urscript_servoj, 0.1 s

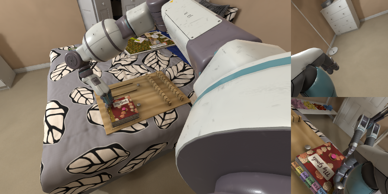R joints -43 128 50 89 126 -89 -139, 633 -387 772, -1 -2 -100, -96 27 1, 13, tips 21 41 152, 33 74 154, 9 74 154. L joints 91 44 -23 104 50 -104 27, 789 338 1074, 0 0 -100, -100 0 0, 119, tips 22 14 152, 30 -130 154, 6 -130 154. Torso joints 347. Base. Head -60 45. Camera 202 -71 1299, 35 -61 -71, -87 -50 0
servoj([-0.7590, 2.2422, 0.8688, 1.5560, 2.1973, -1.5531, -2.4308]) # right
rq_move(228) # right
set_thumb([0.021, 0.041, 0.152]) # right
set_index([0.033, 0.074, 0.154]) # right
set_middle([0.009, 0.074, 0.154]) # right
servoj([1.5864, 0.7716, -0.4039, 1.8235, 0.8654, -1.8099, 0.4787]) # left
rq_move(0) # left
set_thumb([0.022, 0.014, 0.152]) # left
set_index([0.030, -0.130, 0.154]) # left
set_middle([0.006, -0.130, 0.154]) # left
set_torso([0.347])
set_base([0.000, 0.000, 0.0000])
set_head([-1.0485, 0.7844])

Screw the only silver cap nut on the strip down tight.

servoj([-0.7517, 2.1290, 0.8747, 1.5662, 2.3484, -1.3535, -2.0744]) # right
rq_move(255) # right
set_thumb([0.022, 0.050, 0.150]) # right
set_index([0.032, 0.069, 0.153]) # right
set_middle([0.009, 0.069, 0.152]) # right
set_base([0.000, 0.000, 0.0002])
set_head([-1.0459, 0.7851])
